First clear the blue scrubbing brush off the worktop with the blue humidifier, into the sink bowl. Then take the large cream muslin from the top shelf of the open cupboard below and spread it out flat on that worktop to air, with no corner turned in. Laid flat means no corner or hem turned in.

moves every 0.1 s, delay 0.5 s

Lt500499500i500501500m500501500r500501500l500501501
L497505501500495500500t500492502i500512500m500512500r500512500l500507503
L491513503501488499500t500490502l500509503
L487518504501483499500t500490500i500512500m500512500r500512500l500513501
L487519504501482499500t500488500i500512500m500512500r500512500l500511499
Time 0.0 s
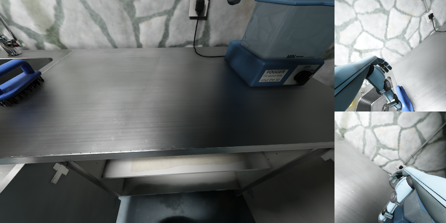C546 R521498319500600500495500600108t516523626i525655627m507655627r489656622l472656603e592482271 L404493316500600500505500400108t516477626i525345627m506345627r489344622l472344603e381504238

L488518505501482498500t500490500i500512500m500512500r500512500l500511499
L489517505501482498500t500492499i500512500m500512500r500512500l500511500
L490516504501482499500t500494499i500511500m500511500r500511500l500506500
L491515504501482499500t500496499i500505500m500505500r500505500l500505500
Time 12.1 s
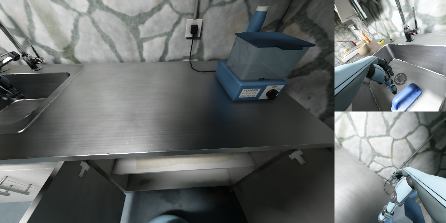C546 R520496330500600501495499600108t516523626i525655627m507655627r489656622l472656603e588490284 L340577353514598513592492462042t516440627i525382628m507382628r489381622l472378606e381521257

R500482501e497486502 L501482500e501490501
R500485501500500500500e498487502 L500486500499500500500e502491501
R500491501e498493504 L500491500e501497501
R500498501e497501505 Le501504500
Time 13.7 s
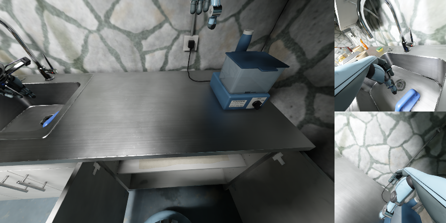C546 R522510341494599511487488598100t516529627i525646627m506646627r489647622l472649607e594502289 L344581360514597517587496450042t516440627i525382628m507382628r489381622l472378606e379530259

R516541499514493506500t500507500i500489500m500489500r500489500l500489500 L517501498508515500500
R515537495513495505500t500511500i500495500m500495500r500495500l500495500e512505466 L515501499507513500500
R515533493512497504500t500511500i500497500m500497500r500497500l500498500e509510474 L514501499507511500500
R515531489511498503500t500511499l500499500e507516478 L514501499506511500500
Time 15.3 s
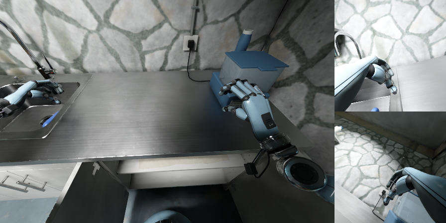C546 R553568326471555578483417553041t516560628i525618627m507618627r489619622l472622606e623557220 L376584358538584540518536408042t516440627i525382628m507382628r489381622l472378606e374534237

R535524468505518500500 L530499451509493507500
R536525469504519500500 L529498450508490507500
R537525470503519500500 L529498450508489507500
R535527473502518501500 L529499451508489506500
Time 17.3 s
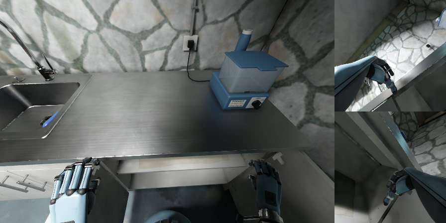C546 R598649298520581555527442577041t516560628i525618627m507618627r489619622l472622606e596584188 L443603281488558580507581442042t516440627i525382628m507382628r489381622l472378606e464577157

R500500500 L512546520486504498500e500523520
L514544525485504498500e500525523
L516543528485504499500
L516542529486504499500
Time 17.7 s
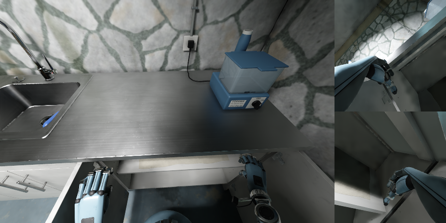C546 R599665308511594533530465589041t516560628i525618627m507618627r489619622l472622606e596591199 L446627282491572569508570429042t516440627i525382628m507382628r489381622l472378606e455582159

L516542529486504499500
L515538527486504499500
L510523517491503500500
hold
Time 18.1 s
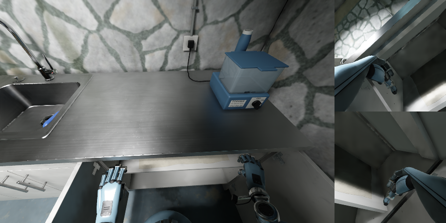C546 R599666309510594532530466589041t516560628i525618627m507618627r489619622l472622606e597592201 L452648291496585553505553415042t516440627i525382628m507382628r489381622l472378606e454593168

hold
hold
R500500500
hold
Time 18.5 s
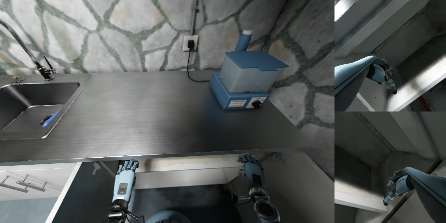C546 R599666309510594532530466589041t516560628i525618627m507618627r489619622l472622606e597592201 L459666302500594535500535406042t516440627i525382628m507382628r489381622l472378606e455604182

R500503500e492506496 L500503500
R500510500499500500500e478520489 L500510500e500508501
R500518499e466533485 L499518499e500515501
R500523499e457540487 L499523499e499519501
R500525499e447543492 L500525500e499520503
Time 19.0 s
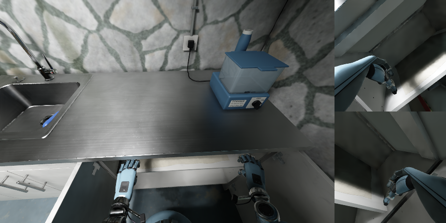C546 R599666309510594532530466589041t516560628i525618627m507618627r489619622l472622606e597592201 L459666302500594534500534406042t516440627i525382628m507382628r489381622l472378606e455605184

R500524499e446541498 L500524500e500519503
R500520500e460533501 L500520500e501518501
R500512501e483523500 L500513501e501516499
Re494512499 Le500509499
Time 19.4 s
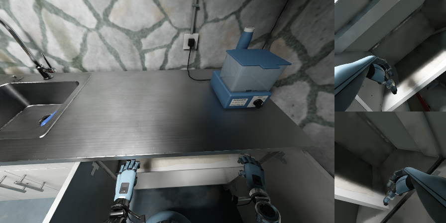C546 R599667308510594531530467590041t516560628i525618627m507618627r489619622l472622606e588596196 L459667301500594534500534406042t516440627i525382628m507382628r489381622l472378606e455605183

hold
hold
hold
R500501501
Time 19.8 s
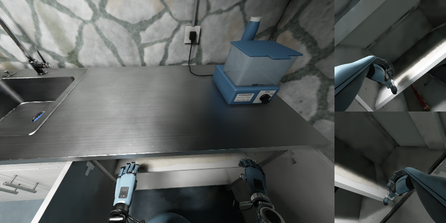C546 R600668304510594531530467590041t516560628i525618627m507618627r489619622l472622606e569604191 L459668298500594534500534406042t516440627i525382628m507382628r489381622l472378606e455604181

R500500504 L500500503499500500500
R498501520494498502500e540493515 L501501515492501500500
R495503538486496504500e577483536 L502503529485502500500
R494505545482495505500e584476556 L502503535482502500500
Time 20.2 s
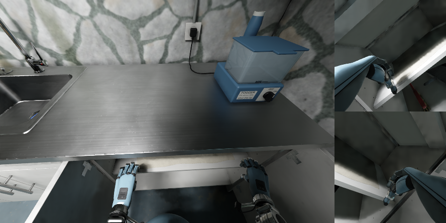C546 R600666303510594532530467589041t516560628i525618627m507618627r489619622l472622606e567603190 L459666297500594534500534406042t516440627i525382628m507382628r489381622l472378606e455603179

R494506543482495504500 L502504535482502500500
R496510538484496504500 L501510531484502500500e489518546
R498517533486497503500 L501517527486501500500e490514543
R499521521492498502500 L500522517492500501500
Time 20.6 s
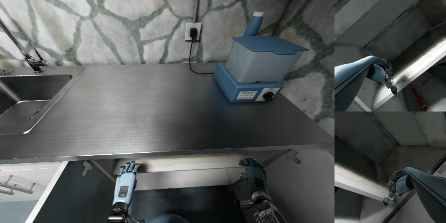C546 R600666307509595529529470591041t516560628i525618627m507618627r489619622l472622606e574603193 L459666300500596530499530404042t516440627i525382628m507382628r489381622l472378606e455604182

R500521507 L500522506
R498513489 L498514494
R496504478 L497505488
R496504472501500500500 L496504485500500500500
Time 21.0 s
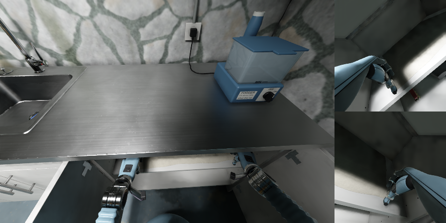C546 R596670324501600504524496597041t516560628i525618627m507618627r489619622l472622606e602594219 L460669313501600504496504400042t516440627i525382628m507382628r489381622l472378606e450613200

R497505473502500500500 L496505485502500500500
R497506481508500499500 L497507488508500500500
R498507489514501497500i500499501 L498508491513500499500
R499507493516501496500 L499509492516500499500i500501501
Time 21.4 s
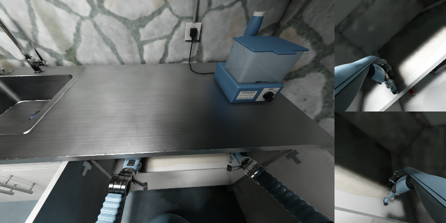C546 R596677328500600497522503597042t516560628i525618627m507618627r489619622l472622606e603594228 L460677317500600497496497400042t516440627i525382627m507382627r489381622l472378606e449615208

R500507494517500496500 L499509492517500500500
R501508494517500495500m500499501 L499510492516500500500
R500509492516501495500 L500510493516500499500i500502500
R499510491516501496500i500499500 L500510493516500499500m499501500
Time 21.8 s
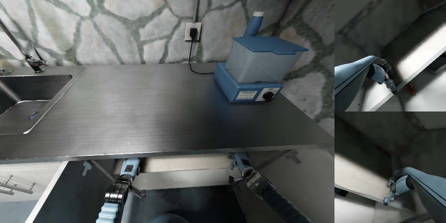C546 R595678319500600504522496597042t516560628i525619627m507619627r489619622l472622606e598597215 L459677313500600504496504400042t516440627i525381627m507382627r489381622l472378606e448613202

R498511491516501496500t500501499 L500510492516500500500i500503500
R498511491516501496500 L500510492516500500500
R499511491516501496500 L500509492516500499500t500499500i500502500m500501500r500505500l500505500
R500510492515501497500t500499500m499497500 L500509493515500499500t500497500i500503500
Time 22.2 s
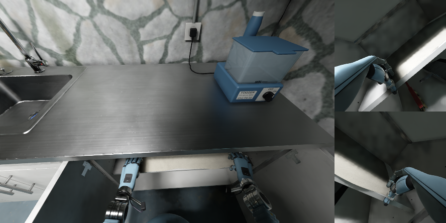C546 R595679319506595530521470593042t516559628i525618628m507618627r489619622l472622606e570610208 L459679312501595530496530405043t516440627i525381628m507381627r489381622l472378606e450612197

R501510493513500497500t500498500 L500509494514500500500
R501507494509501498500m499496499 L500506495509500500500t500501500i500501500m500502500r500497500l500496500
L500504497503500500500t500502500r500496500
Rm500496499 Lm500503500
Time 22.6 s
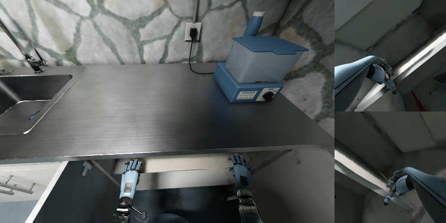C546 R595681317511586550519449584042t516560627i525618628m507620628r489619622l472622606e552616218 L459681310502586551496551414043t516440627i525381627m506380627r489381622l472378606e451613201

Rm500496500 L500502498
Rt500501500i500498500m501497500r500499500l500498500 Lt500499500i500502500r500501500l500501500
R499502497499500500500t500502500i500499500m500499500r500495500l500495500 L500501497i500501500m500501500r500504500l500504500
R499501497t500504500i500498500r500495500l500495500 L500500497t500497500i500502500
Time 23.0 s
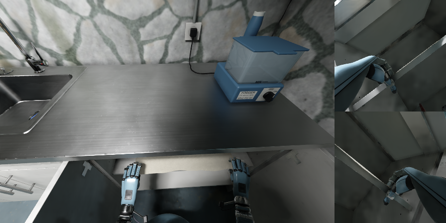C546 R595683315516570570516429568041t516561627i525618628m506620628r489619622l472622606e559616233 L459683309503571571497571429042t516438627i525381627m506380627r489385622l472382606e451616213

R499500496t500505500i500497500m500498500r500496500 L500499496t500496499i500505500m501500500r500504500l500504500
R499499495t500505500i500496500 L500498496m501500500r500503500l500504500
R499498496t500503500m500498500r500498500l500499500 L499498497t500496499i500505500m500499500r500504500l500504500
R499498497t500504499i499494499m500495500r500495500l500495500 L499498497t500495500i500505500m499500500r500504500l500504500
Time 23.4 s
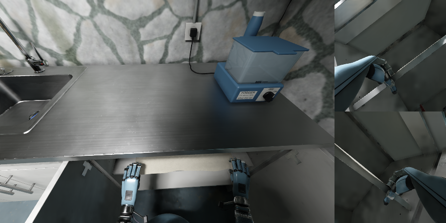C546 R595683316516570570516428568041t516561627i525618628m506619627r489619622l472621606e560616234 L459683309503570571497571430043t516440627i525381627m506380627r489382622l472379606e451616214

R499498497 L500498497t500495501i500505500r500505500l500505500
R500498497t500504499i500495500m500496500r500496500l500496500 L500498498t500495500i500506500r500505500l500505500
R500498497t500502499m500497500r500497500l500497500 L500498498t500495499i500505500r500505500l500505500
R499497498 L500497497i500505500r500504500l500504500
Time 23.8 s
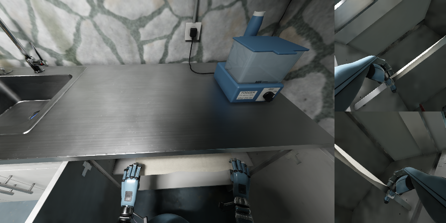C546 R595683314516570569516429568034t516566627i525616628m506618627r489614622l472616606e558616231 L459683308503571571497571429038t516436627i525384628m507380627r489387622l472384606e451615211

R499496498t500501500i500498500m500498500r500498500l500498500 L500497497i500506500r500505500l500505500
R499496498t500502500 L500496499i500506500r500505500l500505500
R499495499i500498500 L500495499i499506499r500505500l500505500
R499494499t500503501m500498499r500499500l500499500 L500494499i499506499r500505500l500505500
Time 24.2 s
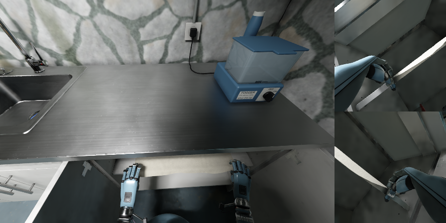C546 R595682313516570569516429569025t516570626i524611627m506613627r489609622l472611606e556616229 L459682307503571571497571429029t516430627i525388628m506380627r489392622l472390606e451615210

R499494498t500503501i500498499 L499494499t500504502i500506500r500505500l500505500
R500495498i500498499m500498500r500499500 L500494499r500505500l500505500
R500495499t500501499r500499500l500499500 L500495498i500504500r500505500l500505500
R500496499t500504497i500494500m500495500r500494500l500494500 L500496499i500505500r500505500l500505500
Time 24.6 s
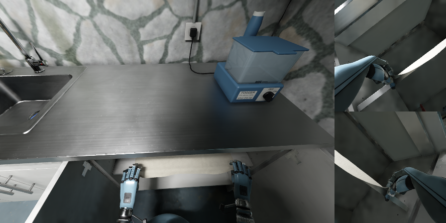C546 R595680312516571569516429569021t517572626i525609627m506611627r489606622l472609606e554616226 L459680306503571570497571429023t516426626i525395628m506380627r489398622l472396606e451615207

R500497499t500504498 L500497499i500505500
Li500505500
Lt500496500i500501500r500489500l500491500
Rm500499500 Lt500491498i499501500m500502500r500489500l500489500
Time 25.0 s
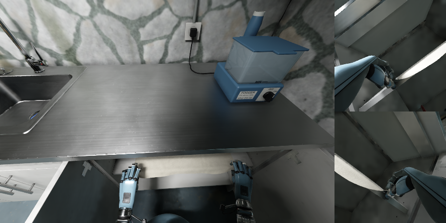C546 R594678312516571569516429569014t517577627i525606627m506609626r489605623l472608606e552616222 L459678305503571570497570429021t516429628i525402627m506380627r489405622l472402606e451614204

Rt500501500r500499500 Lt500492498i500502500m500505500r500503500l500502500
Rm500499500l500499500 Lt500498498r500505500l500506500
Ri500499500m500499500 Lt500501500m500505500r500505500
Lt500496500m500505500r500504500l501503500
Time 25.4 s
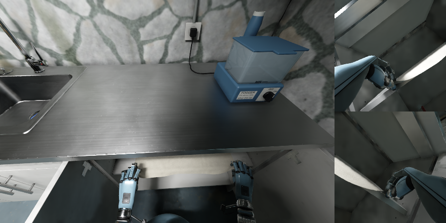C546 R594677312516571569516429569005t517580625i525601627m506604627r489600623l472603606e551616221 L459677305503571570497571429020t516431628i525408627m506380627r489410622l472407606e451613202

Rm500499500r500499500 Lm500505500
Rt500501500l501499500 Lt500497500m500505500
Lt500496499m500505500
Lt500494498m500505500
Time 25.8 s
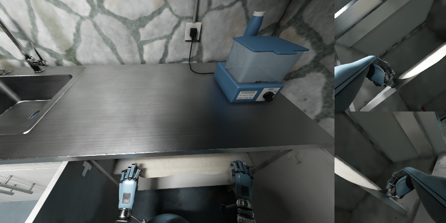C546 R594677312516570569516429569004t517581625i525600627m506603626r489599623l472602606e551616221 L459677305503571570497571429010t516423626i525409627m506384627r489406622l472404606e451613202

Lt501493498m500505500
Lt501499500m500505500
Lm500505500
Lm500505500
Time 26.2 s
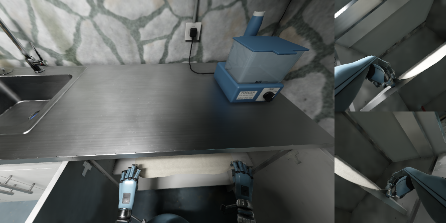C546 R594677312516570569516429569003t517582625i525600627m506602626r489598623l472601606e551616221 L459677305503571570497571429006t516422627i525409628m506390627r489410622l473407606e451613202

Lm500505500
Lm500505500
Lm501504500
Lm501504500
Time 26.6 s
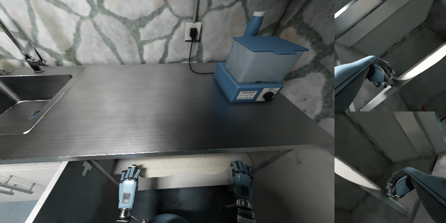C546 R594677312516570569516429569002t517583625i525600626m506602626r489598623l473601606e551616221 L459677305503571570497571429000t515419626i526408628m506396627r489410622l473407606e451613202

Lm500505500
Lm500506500
Lt501497499i499503499m500501500
Lt501494498i499504499m500500499
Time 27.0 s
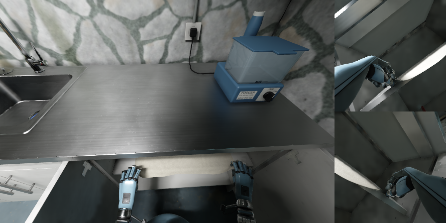C546 R594677312516570569516429569002t517583625i525600627m506602626r489598623l473601606e551616221 L459677305503571570497571429000t515420626i526409628m506403627r489410622l473407606e451613202

Lt501492497i498505498m499501498
R500499500 L500499500m499502499
R500494501e504494497 L500494501e500496501
R500487501e507487495 L500488501e500489501
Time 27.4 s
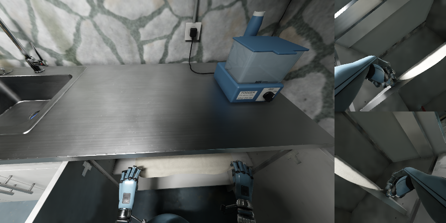C546 R594677312516570569516429569002t517583625i525600627m506602626r489598623l473601606e551616221 L459677305503571570497571429000t516421626i525409628m507408628r489410622l473407606e451613202

R500481500e508481495 L500481500501500500500e500483500
R500477499500500500500e506479493 L500477500e499480497
R500473500e503478491 L500474500e499479494
R500474500e503479493 L500475500e500479494
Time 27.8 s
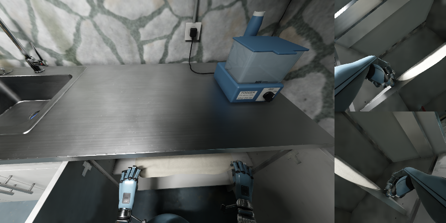C546 R594677312516570569516429569002t517583625i525600626m506602626r489598623l473601606e551616221 L459676305503571570497571429000t515420626i525409628m506407627r489410622l473407606e451613202

R500478500e504479497 L500478500e500480497
R500480500e505479499 L500480500e500480499
R500479499t499493502i500496501m500496501r500496500l500496500e505479498 L499479500e499480498
R500479499e504479498 L500479499e499480498
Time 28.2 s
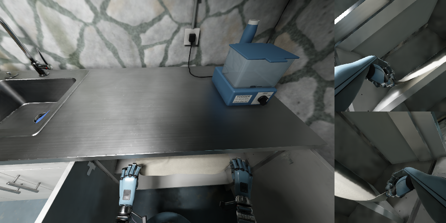C546 R594675315516570569516429568002t517583625i525600626m506602626r489598623l473601606e553617221 L459675308503570571497571430000t515420626i525409628m506407627r489410622l473407606e451615205

R500481499i500496501m500496501e504479500 L500480499e500480499
R500481500i500497500m500495500e505479500 L500481500e500480500
R500479500t500499500m500495500e504479499 L500480500e500480499
R500506500e503498510 L500505500e500499508
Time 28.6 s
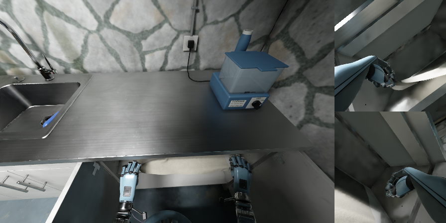C546 R594675318516570569516429568002t517582625i525599627m506602626r489598623l473601606e555617222 L458675311503570571497571430000t515420626i525409628m506407627r489410622l473407606e451615206

R499516500t500496500i500499500m500501500e497516502 Le500515500
Rt500499499i499497499m500501499
Rt501502498i499496499m500500499
hold
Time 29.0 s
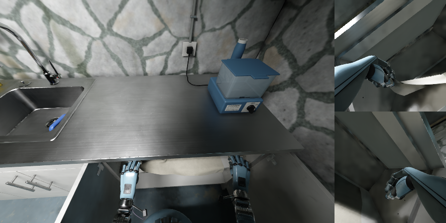C546 R594675321516570569516429568002t516576626i525594628m506596627r489594622l473597606e556617224 L458675314503570571497571430000t515420626i525409628m506407627r489410622l473407606e451616209

Rt500502499 L500501500
hold
Rt499498502i501503501m500499501
Rt500499502
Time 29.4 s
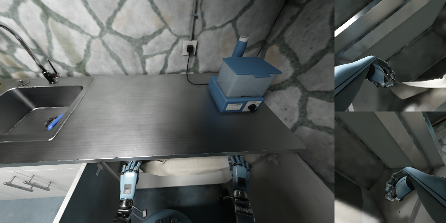C546 R594675320516570569516429569003t516574626i524592627m506595627r489594622l473597606e556616223 L458674313503570571497571430000t515420626i525409628m506407627r489410622l473407606e451614208

Rt500500502
hold
hold
Rt500500499
hold
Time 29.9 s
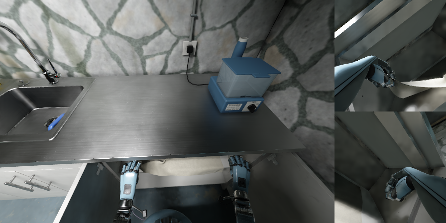C546 R594675320516570569516429568000t516576625i524591627m506594627r489594622l473597606e556616223 L458675313503570571497571430000t515420626i525409628m506407627r489410622l473407606e451614208

Rt500506499i500505500m500505500
Rt500502500i500503500
Rt500503499i499501499m500503499
Rt501507498i499494499m500495499
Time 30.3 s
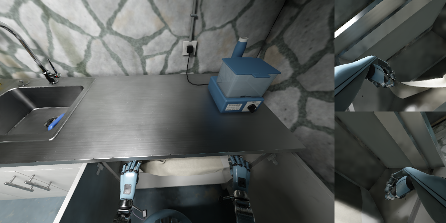C546 R594675320516570569516429568001t516576627i525593627m506593627r489594622l473597606e556616223 L458675313503570571497571430000t515420626i525409628m506407627r489410622l473407606e451614208

R500500500t501509497 L500499500
R500503500t500504499i500498500m500497500e502503498 Le500502496
R500507499t500501500i501500501e504506498 L500499500e500505493
R500511499e503510497 Le500508490
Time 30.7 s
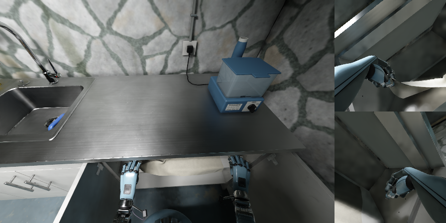C546 R594675320516570569516429568002t516578627i525596627m506597627r489594622l473597606e556616223 L458675313503570571497571430000t515420626i525409628m506407627r489410622l473407606e451614208

R500513500t500502500i500499500e503513498 Le500510489
R500516500t500502499e503515498 Le500511487
R500518500t500503499i499498499m500499500e502517498 Le500512487
R500519500e502518498 Le500513487
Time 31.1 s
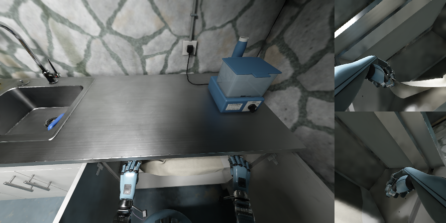C546 R594676320516570569516429569000t516583625i525593627m506593627r489594622l473597606e556615223 L458674313503570571497571430000t515420626i525409628m506407627r489410622l473407606e451614207

R500519500e502519498 Le499513488
R500519500e502518499 Le499513489
R500518500e502517499 Le500512491
R500516500e502515499 Le500511492
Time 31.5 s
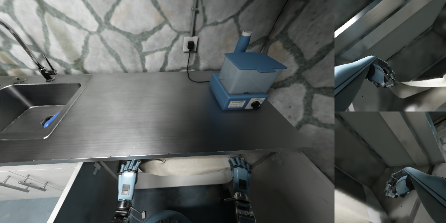C546 R594676317516570569516429569000t516583625i525594628m506593627r489594622l473597606e558614220 L458667311503571571497571430000t515420626i525409628m506407627r489410622l473407606e451611200

R500514500e501513499 L500500500e500509494
R500511500e501510499 Le500507496
R500507500e502507499
R500503500e502503499 L500501499
